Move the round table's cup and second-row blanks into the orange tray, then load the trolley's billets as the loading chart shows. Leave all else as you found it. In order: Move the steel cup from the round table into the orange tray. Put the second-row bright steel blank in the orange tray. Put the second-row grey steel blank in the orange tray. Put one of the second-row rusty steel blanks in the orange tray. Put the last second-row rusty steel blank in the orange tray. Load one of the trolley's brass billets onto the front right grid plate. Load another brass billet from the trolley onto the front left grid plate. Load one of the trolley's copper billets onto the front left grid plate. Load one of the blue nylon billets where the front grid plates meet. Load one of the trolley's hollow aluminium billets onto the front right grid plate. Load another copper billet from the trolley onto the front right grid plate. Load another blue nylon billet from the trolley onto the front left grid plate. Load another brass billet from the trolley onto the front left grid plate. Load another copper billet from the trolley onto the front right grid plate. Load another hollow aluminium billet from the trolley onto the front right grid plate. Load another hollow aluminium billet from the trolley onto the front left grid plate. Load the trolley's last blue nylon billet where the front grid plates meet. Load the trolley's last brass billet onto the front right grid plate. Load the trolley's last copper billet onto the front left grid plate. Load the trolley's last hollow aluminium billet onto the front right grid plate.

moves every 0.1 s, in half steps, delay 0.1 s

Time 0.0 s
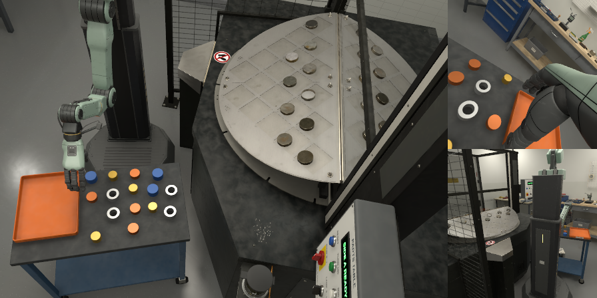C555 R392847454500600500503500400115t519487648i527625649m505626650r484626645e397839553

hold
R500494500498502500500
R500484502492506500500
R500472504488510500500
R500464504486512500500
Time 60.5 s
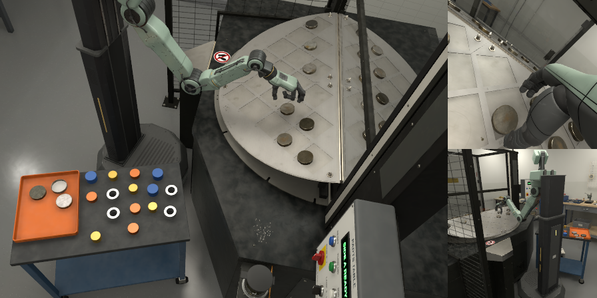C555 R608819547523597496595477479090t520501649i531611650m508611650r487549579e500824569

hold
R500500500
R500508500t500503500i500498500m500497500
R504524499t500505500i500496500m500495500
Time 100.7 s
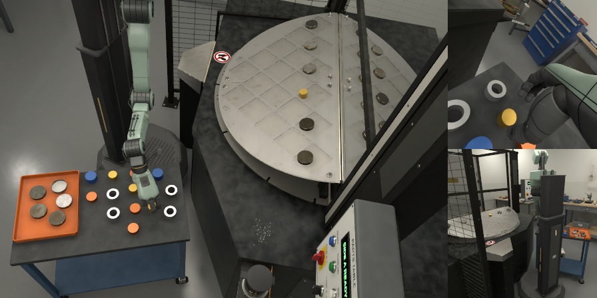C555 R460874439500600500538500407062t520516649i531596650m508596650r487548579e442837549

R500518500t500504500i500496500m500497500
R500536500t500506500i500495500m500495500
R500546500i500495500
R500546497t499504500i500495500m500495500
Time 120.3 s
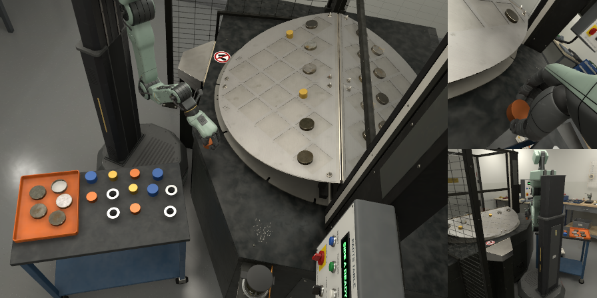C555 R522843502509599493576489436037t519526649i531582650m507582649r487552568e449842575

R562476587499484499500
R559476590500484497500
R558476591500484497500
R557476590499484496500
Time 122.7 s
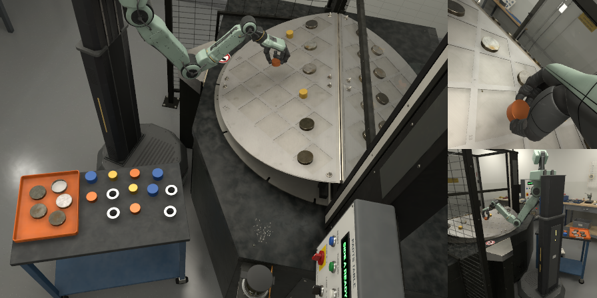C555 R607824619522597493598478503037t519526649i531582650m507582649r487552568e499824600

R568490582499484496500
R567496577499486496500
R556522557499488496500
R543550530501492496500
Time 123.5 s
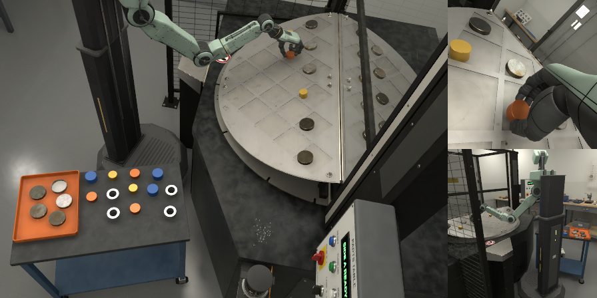C555 R627834640525597495596476516037t519526649i532582650m509582649r487552568e507816607

R487508498
R486506500
hold
hold
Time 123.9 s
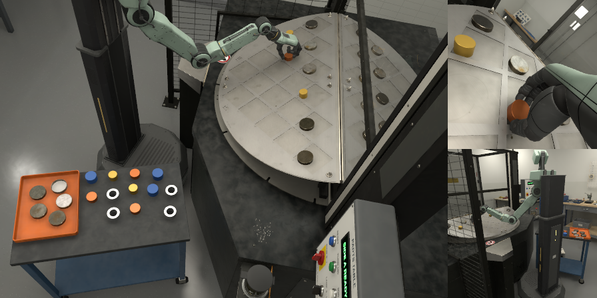C555 R624836639526597495596475516037t519526649i532582650m509583649r487552568e505818606

R499504501t503529492i497484496m499487496
R500504500t501510498i499495499m500496499
Rt500499500i500501500m501500500
Rm501500500
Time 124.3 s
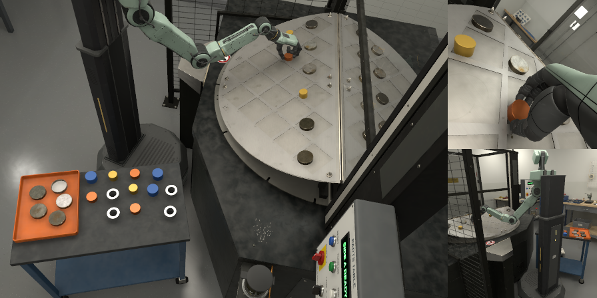C555 R625836639526597495596475516040t519525649i532584650m509584650r487552568e505818606

Rt500499500m500501500
R500500500i500501500
R493482501t500498500i500503500m500502500
R486458500t501495500i500507500m500506500r500498503
R470432492500502500500t501493500i499510500m500511499r500499506
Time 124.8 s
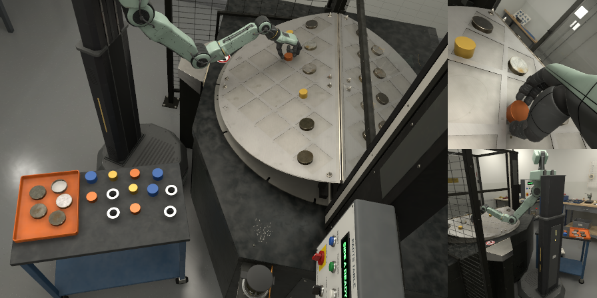C555 R623832639526597496596475516046t519522649i532587650m509587650r487552568e505818607

R451424478499506501500t500492500i499511500m499512500r500499506
R434454449500512503500t500491500i499510500m499511500r500499507
R425494422504516504500m500506500r500498505
R421516410504518504500r500498505
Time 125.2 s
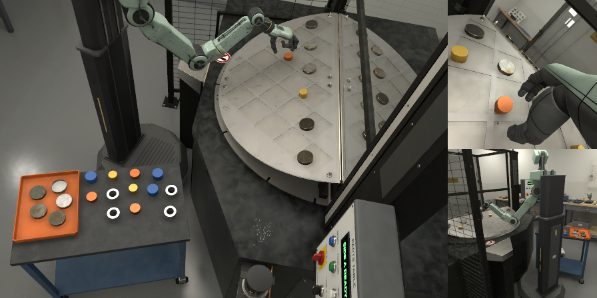C555 R607823627524597495597476507070t519512649i531600650m508601650r487549578e500823603

R421520407501520504500
R421518407501520504500
R421518407503520506500
R421518407503520506500
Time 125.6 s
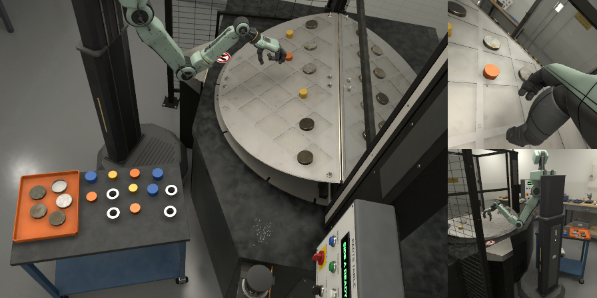C555 R592826609522597494597477494071t519511649i531601650m509602650r487548580e486833595

R421518407503520506500
R422518405501522507500
R422518405500522506500
R424516404501520504500
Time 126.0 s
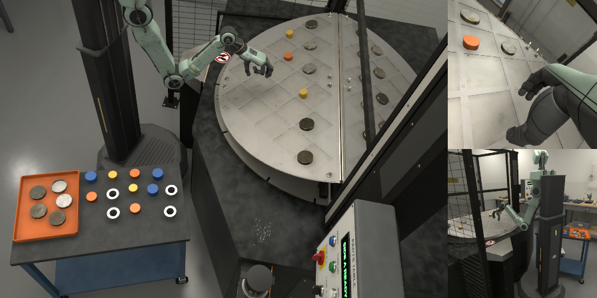C555 R572830586518598493595481477071t519511649i531601650m509602650r487548580e472839588

R427516401503520506500
R432514399503520506500
R437514394501520504500
R442512392501520504500
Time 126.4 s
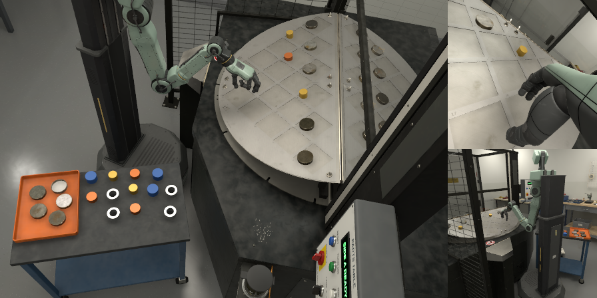C555 R559833567515599494592483464071t519511649i531601650m509602650r487548580e460842583

R447510387501522504500
R452508385501522504500
R455508385501520504500
R454510386501520504500
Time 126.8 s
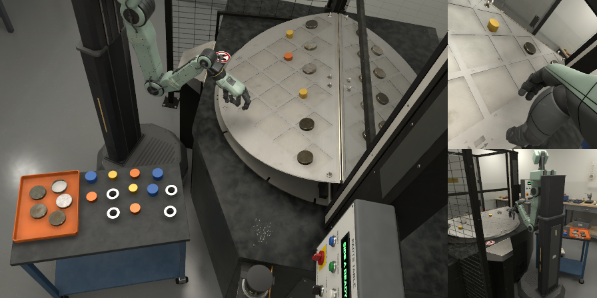C555 R548834542512599494586486450071t519511649i531601650m509602650r487548580e456842579

R448516389501520504500
R441522393501518504500
R435528399500518503500
R429536404500518503500
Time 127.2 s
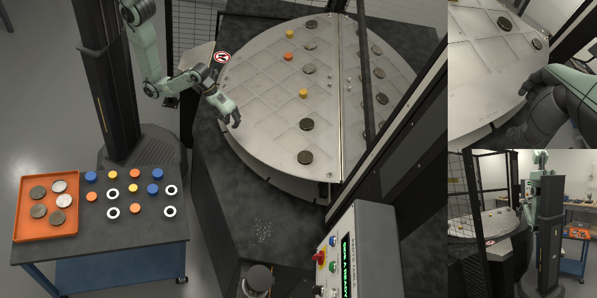C555 R535839519509599495579490439071t519511649i531601650m509602650r487548580e453842576

R425542411500518503500
R421546418500518503500
R418550421501516504500
R418550421501516504500
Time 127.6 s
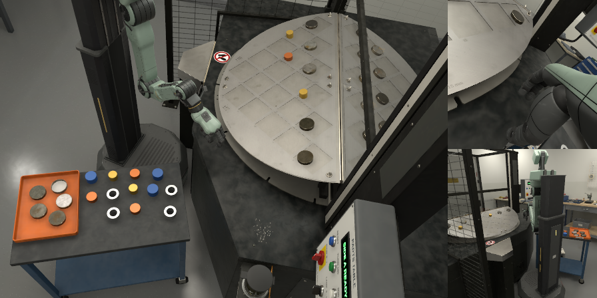C555 R518849501507600496571492430071t519511649i531601650m509602650r487548580e447843577

R416550422500516503500
R413546425500518503500
R409544429501518504500
R406542432501518504500
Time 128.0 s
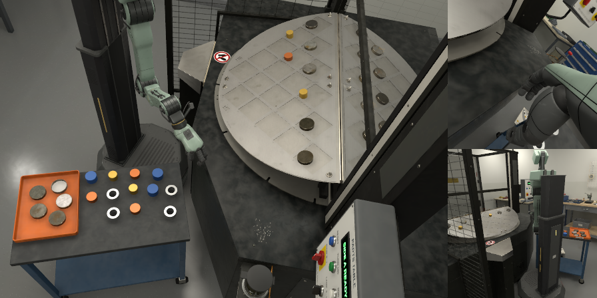C555 R499859484505600497562495421071t519511649i531601650m509602650r487548580e445843577

R403540435501518504500
R399538439501520504500
R398536443501520504500
R399534445501520504500
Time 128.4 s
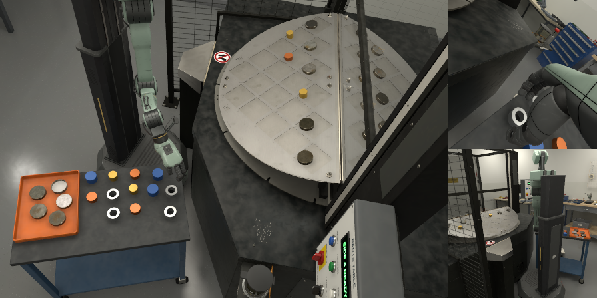C555 R477867471503600499550498414071t519511649i531601650m509602650r487548580e443843574

R403532446501520504500
R423526458500516506500
R444518471500512506500
R471508484500506503500
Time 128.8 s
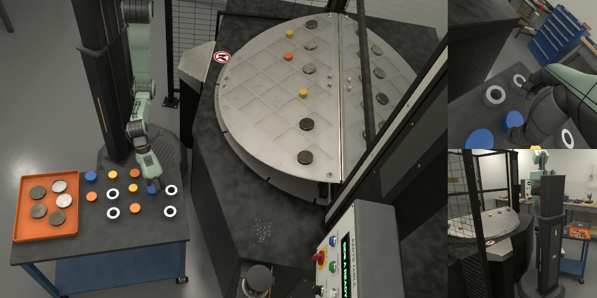C555 R460873462501600500540500408071t519511649i531601650m509602650r487548580e442842569

hold
hold
hold
R500520500t500504500i500497500m500497500
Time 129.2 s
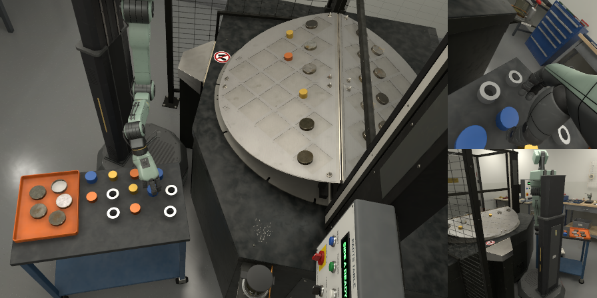C555 R459873461500600500539500408071t519511649i531601650m509602650r487548580e442842569

R499538499t500506500i500496500m500495500
R499546499i500496500
R499546499t500505500i500495500m500495500
R499544501t500504500i500495500m500495500
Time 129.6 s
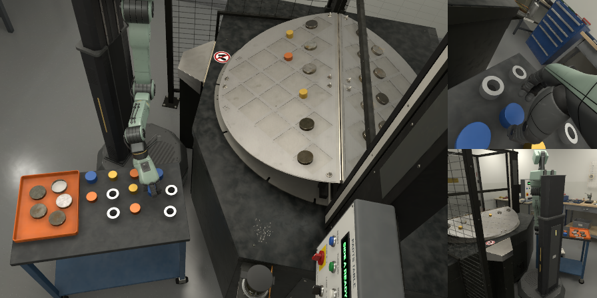C555 R458883461500600501539501408061t520517649i531596650m509596650r487548580e441842571

R499538501i500495500m500495500
R500528500t500503500i500495500m500495500
R501518501t500504500i500494500m500495500
R501508501i500494500m500495500
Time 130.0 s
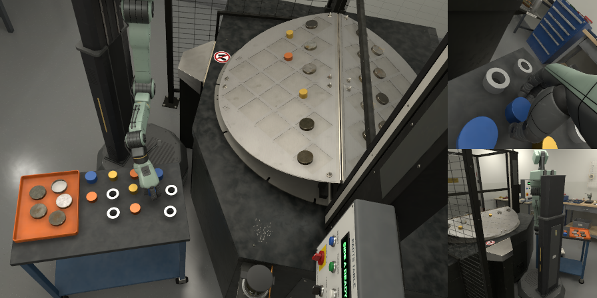C555 R458889461500600500539500408050t520521649i530589650m509590650r487548580e442842572

Rt500504500i500494500m500495500
R500500500t500504500i500498500m500495500
Rt500506499i500496499m500498499
Rt501521495i499490497m499492497r500501497
Rt503534491i498483496m499486495r500500496
Rt504537489i498481495m499483494
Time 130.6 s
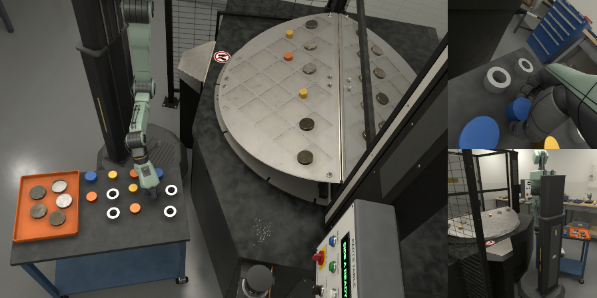C555 R458890461500600500539500408043t519524648i531585650m508586649r487549578e442842572

Rt504537489i498480495m499482494r500500497
Ri498479495m499482494r500500497
Rr500500497
R500496500m500482494r500501497
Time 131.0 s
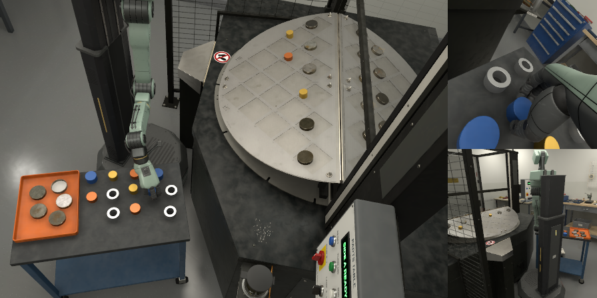C555 R458890461500600500539500408041t519525648i531584650m508585649r487549574e442842572

R500478500t504538488r500501497
R501456501
R507428504r500501497
R518410510500496500500
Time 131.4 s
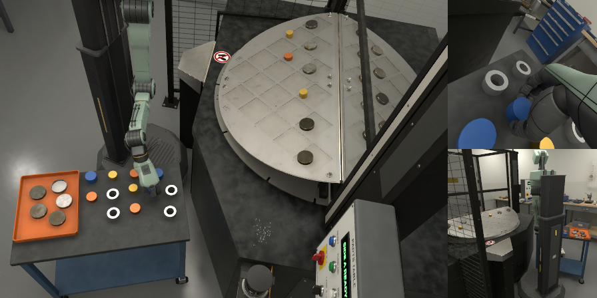C555 R459883461500600500539500408041t519525648i531584650m508585649r487550571e442842571

R546422525499490499500
R574444539499486499500r500501498
R590458547500484497500
R593464550499482496500
